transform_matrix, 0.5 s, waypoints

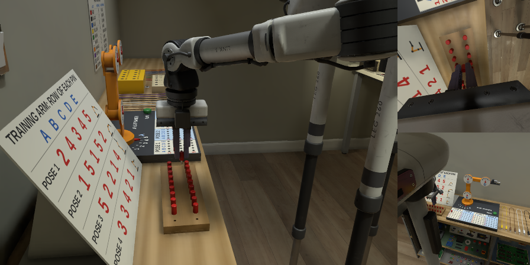R 567 96 90, 0 0 -100, -100 0 0, 10. Camera 610 815 430, -11 -92 -37, -99 11 1
matrix: 0.001 -1.000 0.004 0.567 -1.000 -0.001 -0.002 0.096 0.002 -0.004 -1.000 0.090; gripper: 0.010

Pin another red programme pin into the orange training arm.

matrix: 0.000 -1.000 0.003 0.547 -1.000 0.000 -0.007 -0.028 0.007 -0.003 -1.000 0.090; gripper: 0.000
